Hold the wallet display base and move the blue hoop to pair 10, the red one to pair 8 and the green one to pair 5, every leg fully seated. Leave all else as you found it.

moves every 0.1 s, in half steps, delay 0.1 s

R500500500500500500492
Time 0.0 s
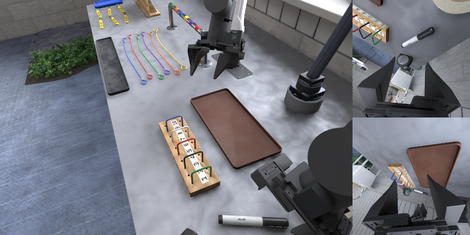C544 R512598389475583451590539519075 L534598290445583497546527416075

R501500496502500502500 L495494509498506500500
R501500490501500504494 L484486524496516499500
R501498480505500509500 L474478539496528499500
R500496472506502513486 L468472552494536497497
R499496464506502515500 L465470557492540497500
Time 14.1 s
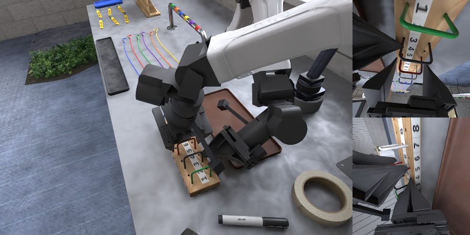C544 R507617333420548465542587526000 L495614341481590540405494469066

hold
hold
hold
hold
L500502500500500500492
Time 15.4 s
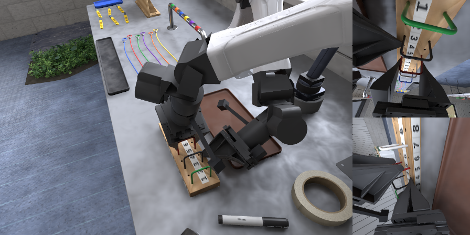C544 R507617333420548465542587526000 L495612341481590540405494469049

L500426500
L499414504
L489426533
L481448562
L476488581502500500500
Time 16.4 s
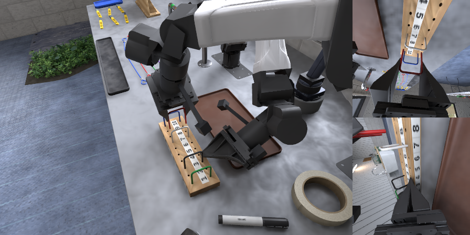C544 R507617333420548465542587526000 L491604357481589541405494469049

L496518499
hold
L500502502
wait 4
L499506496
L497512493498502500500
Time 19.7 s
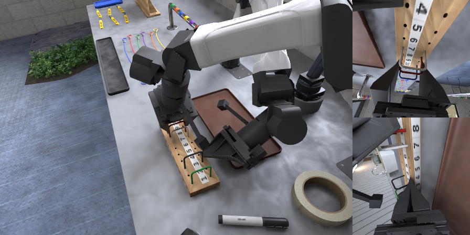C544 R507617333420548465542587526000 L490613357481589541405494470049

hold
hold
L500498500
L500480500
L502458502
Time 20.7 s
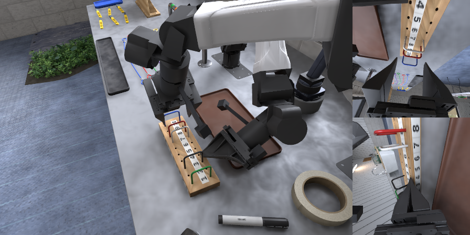C544 R507617333420548465542587526000 L491601353482590540405494470066

L539496391
L540500395498500500500
L538506398498500500500
L530520420498500500500
L525538443498500500500
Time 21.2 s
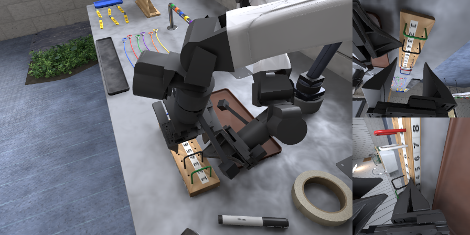C544 R507617333420548465542587526000 L499601327481591537405493469066

L515552468
L506556487
L501546496
L496534499
L498524498
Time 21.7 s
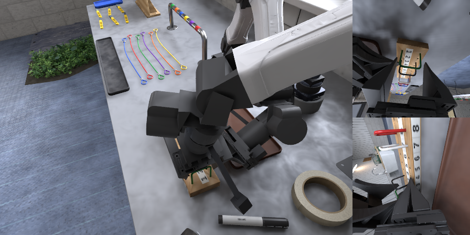C544 R507617333420548465542587526000 L503611319482591536405493469066

hold
hold
hold
hold
L508506503500500498477
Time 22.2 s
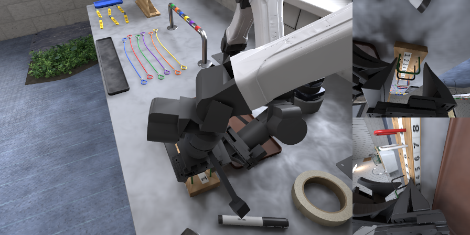C544 R507617333420548465542587526000 L502614319481591536405492469066

L512506504
L510504500
hold
hold
L504502501500500500492
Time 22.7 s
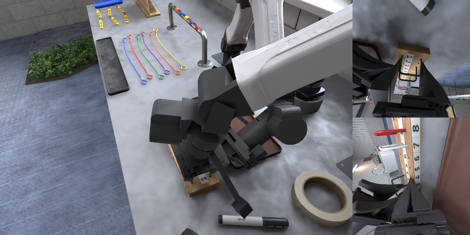C544 R507617333420548465542587525000 L503615319481591536405493469049

L502500500
L502492500
L502478500500502498500
L500462500
L502450502
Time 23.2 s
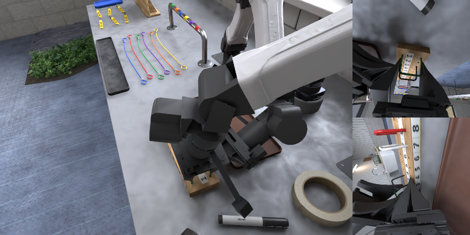C544 R507617333420548465542587525000 L503614319481591536405493469049

L500436500
L497424506
L488428526
L480444554
L472470579502502500500
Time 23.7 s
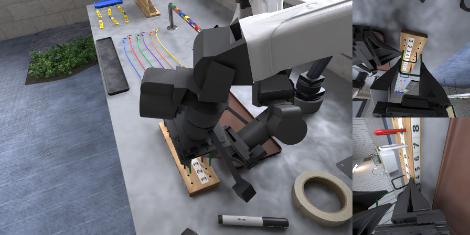C544 R507617333420548465542587525000 L503601320483592536405494469049

L468494588
L476520579
L485538558
L493550531500500500500
L496556514
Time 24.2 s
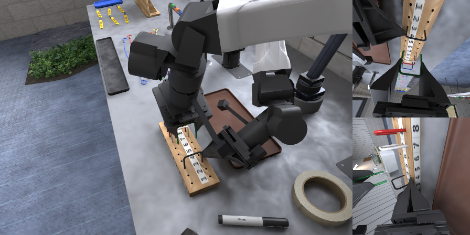C544 R507617333420548465542587525000 L497598338482591537405494470049

L501550504
L500536502
L500522502
hold
hold
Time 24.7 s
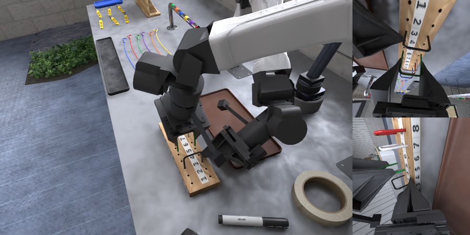C544 R507617333420548465542587525000 L496608341482591538405493470049

hold
hold
hold
hold
hold
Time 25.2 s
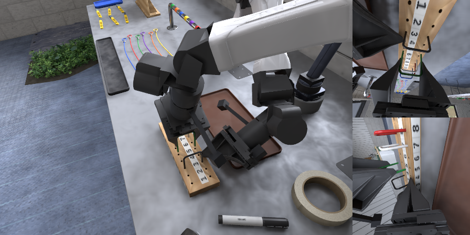C544 R507617333420548465542587525000 L496608341482591538405493470049

L500506498
L501506496500500500500
L500508498500500500500
L500508498
L498506498
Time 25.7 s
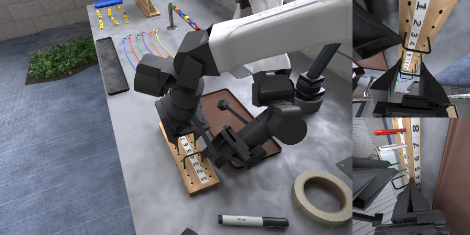C544 R507617333420548465542587525000 L496609340482591538405494470049

L498508498
L500514498
L500516498
hold
L500506498500500500500
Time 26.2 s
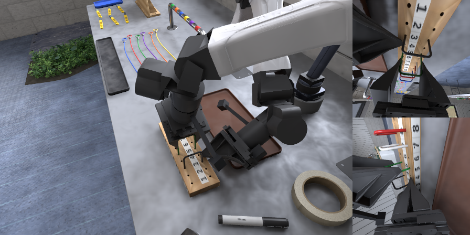C544 R507617333420548465542587525000 L496611340481591538405493470049

hold
L501508496
hold
hold
L505508495497498495500
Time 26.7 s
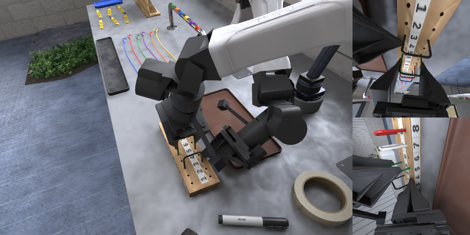C544 R507617333420548465542587525000 L496611340481591538405493470049

L509510493495496493500
L512512490495496491500
L512516488495498491500
L511524494
L510532498497500495500
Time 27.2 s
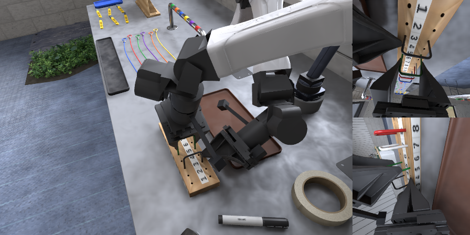C544 R507617333420548465542587525000 L496612340482591537405494468049

L511532494
L514526490497498493500
L516522490495498491500
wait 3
L515520492
hold
hold
L509510497499500496500
L502504500500500500517
L502502500
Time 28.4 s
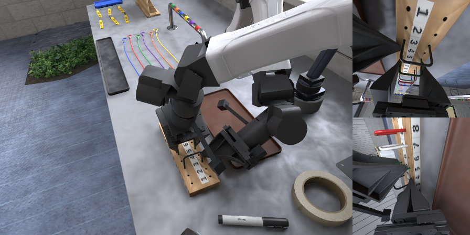C544 R507617333420548465542587525000 L496615341482591537405494469049

hold
hold
R509564518517494484500 L500500500
R508552513514496488500 L500482500
R505536509509496491500 L498460498
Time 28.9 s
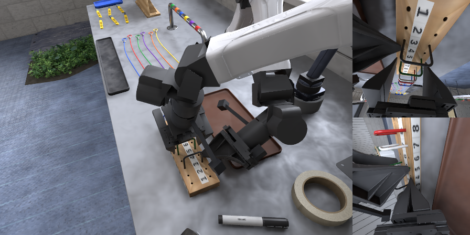C544 R507616333420548465542587525000 L496615341482591537405494469066

R501522506505498495500 L498438500
R502506502502500498500 L499426494500502502504
R507494505500500498500 L499424467
R515482510 L501430441500500502504
R530462513 L503442430
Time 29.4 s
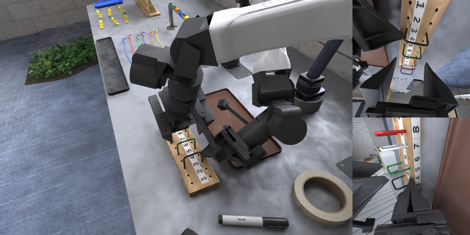C544 R508616333419548466541588525000 L496602338482591537405494470070

R544444515498498498510 L503452438
R552432516 L503462454
R554428520498500500540 L503472468
R548436519498502502540 L501482482
R540446516498502502540
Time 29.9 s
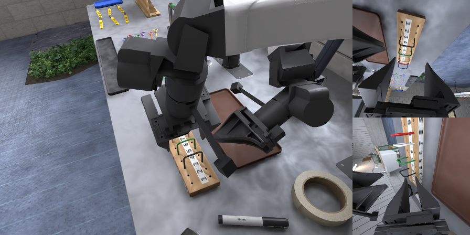C544 R518604337420549465542587526032 L496592325482591537405494469074

R528460512498500500525
R519470509
R509480505
hold
hold
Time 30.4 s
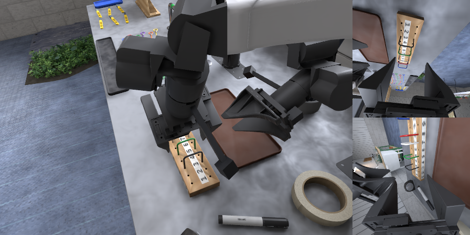C544 R524596340420549465542587526075 L496591324482591537405494469074

R502492498
R502492498498500502500
hold
hold
hold
hold
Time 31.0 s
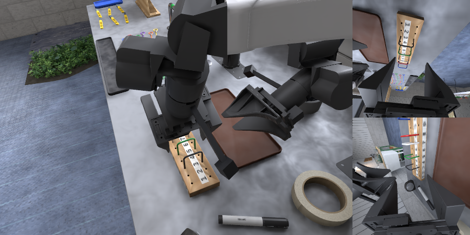C544 R524596340420549465542587526075 L496591324482591537405494469074

hold
hold
hold
hold
hold
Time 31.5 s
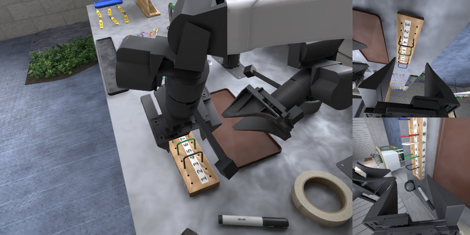C544 R524596340420549465542587526075 L496591324482591537405494469074

done
